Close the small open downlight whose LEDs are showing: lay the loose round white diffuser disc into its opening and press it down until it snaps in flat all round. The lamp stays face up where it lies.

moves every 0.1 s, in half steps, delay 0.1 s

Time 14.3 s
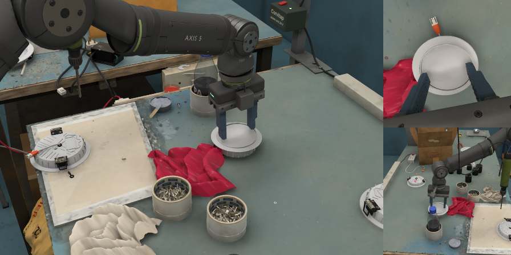C536 R521654461506600504586493550061

hold
hold
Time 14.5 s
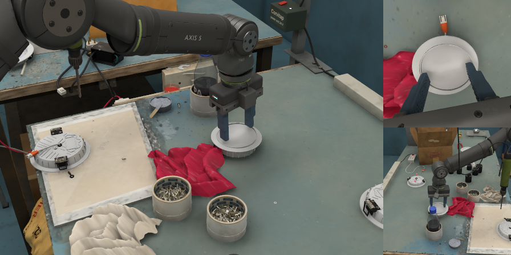C536 R521654461506600504580493559061

R500506500
R500510500
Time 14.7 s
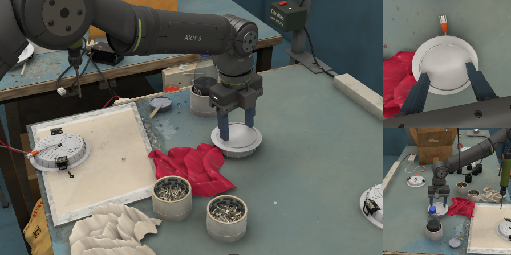C536 R521654461506600504580493559061

R500512500
R499512499
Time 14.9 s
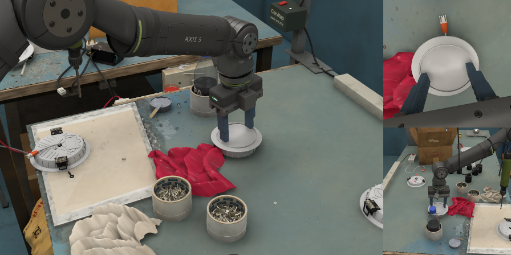C536 R521655461506600504581493559061

R499512499
R497514497
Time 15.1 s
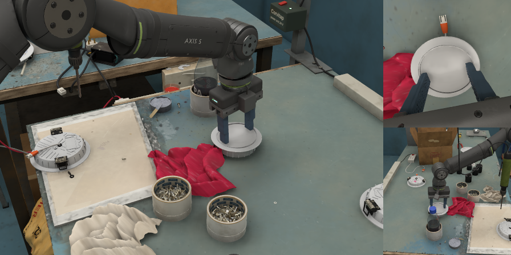C536 R521655461506600504581492559061

R497516497499504501500
R497516497500510503500
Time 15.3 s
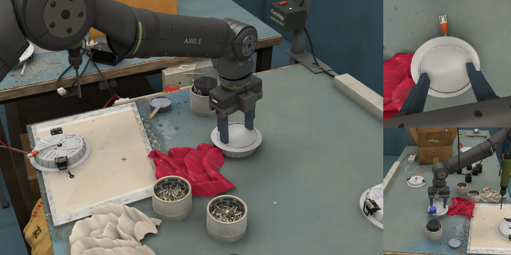C536 R521655461507600504581492559061

R497516497500512503500
R497516497499512501500
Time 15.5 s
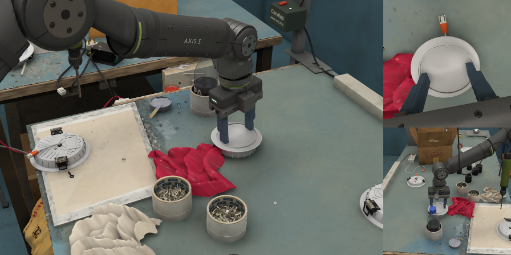C536 R521655461506600504582492557061

R497516500500514503500
R497516500500514503500
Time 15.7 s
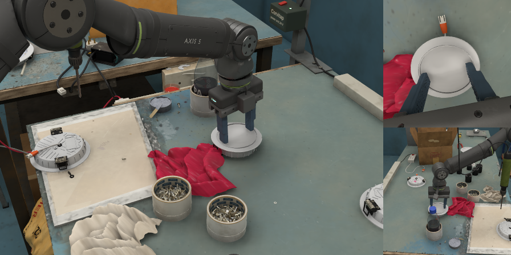C536 R521655460507600504585492553061

hold
hold
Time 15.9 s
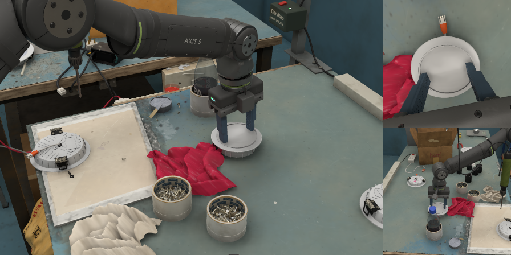C536 R521655461507600504587492549061

hold
R495522497498504504500
R492528494
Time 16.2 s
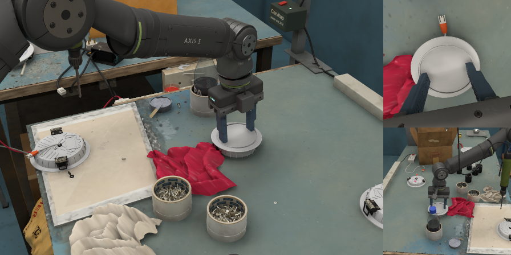C536 R521655461507600504587492549061

R489534494498502507500
R486540491495502510500
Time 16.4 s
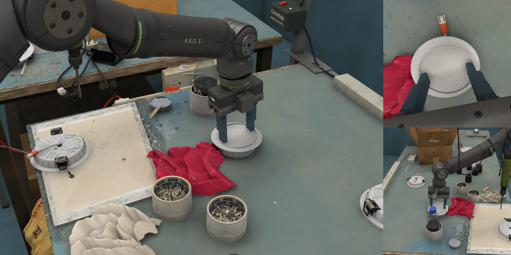C536 R521655461507600504587492549061

R485546489494502511500
R484550488494502511500
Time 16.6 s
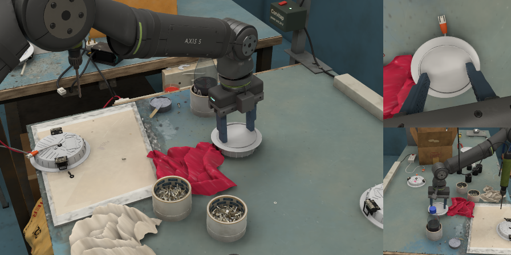C536 R521655461506600504587493549062

R482552486
hold
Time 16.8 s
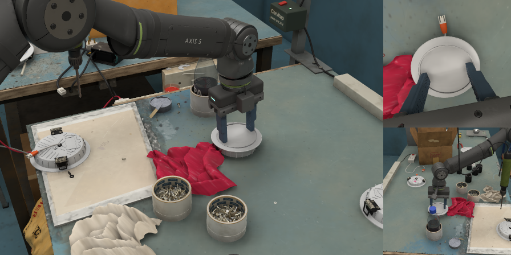C536 R521655461506600504587493549062

hold
R481552487492502515500
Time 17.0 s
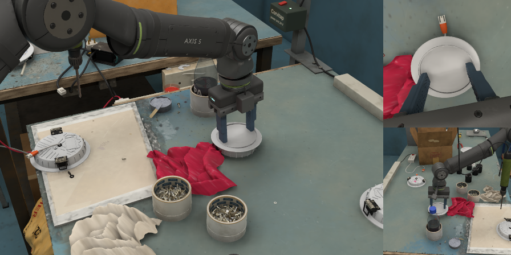C536 R521655461506600504587493549062

R480554486490502516500
R481554487490502516500
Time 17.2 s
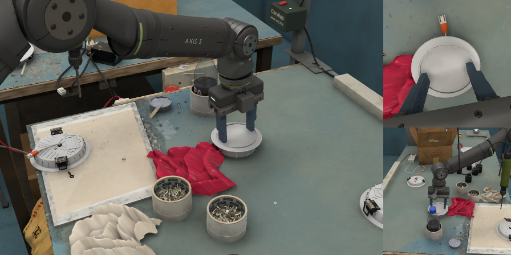C536 R520655461505600503587494549063

R480556486489502518500
R480556486489502518500
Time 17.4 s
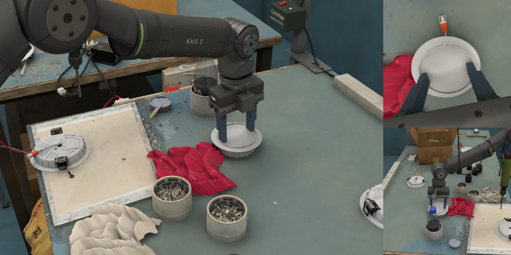C536 R520655461504600502587495549063

R480556486487502519500
hold
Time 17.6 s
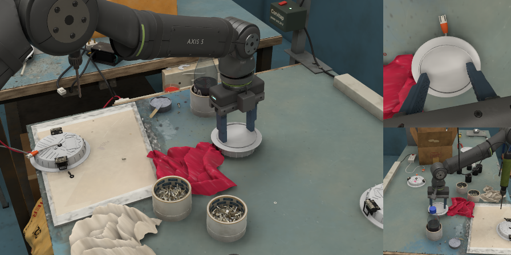C536 R520655461503600501587497549063

R480558486
hold
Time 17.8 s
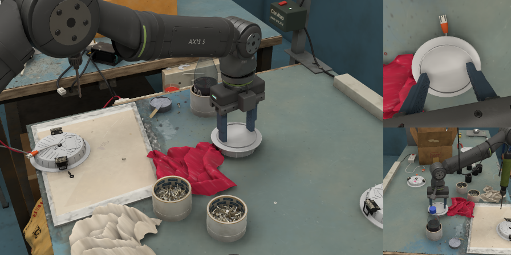C536 R520655461503600501587497549063

hold
R482552489494502511500
R485546489497502505500
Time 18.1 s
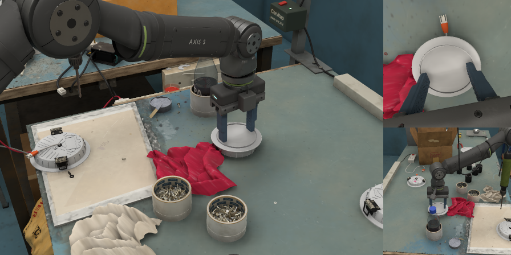C536 R520655461502600501587498549063

R488538492499502501500
R490530495500502500500
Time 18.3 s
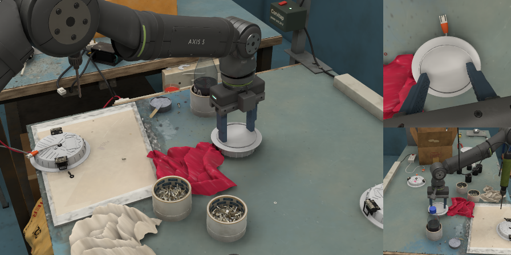C536 R520655461504600502587496549063

R493522495500502500500
R496516498500502500500
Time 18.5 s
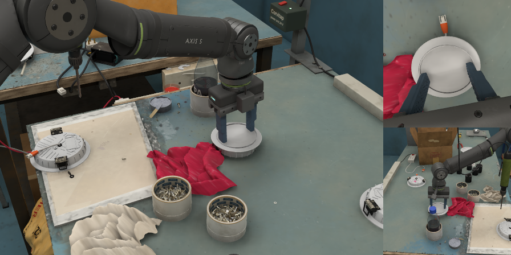C536 R520655461506600503587494549063

R499510499500502500500
R500506500
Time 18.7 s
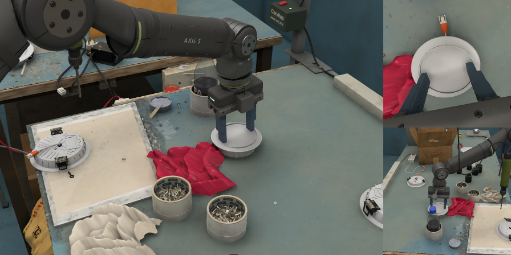C536 R520655460507600504587492548062

hold
hold
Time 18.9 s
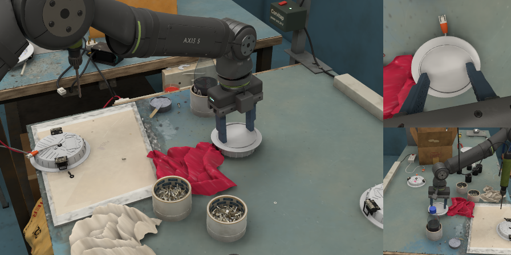C536 R520655460507600504587492548062

R500506500500504500500
R500506500500508500500
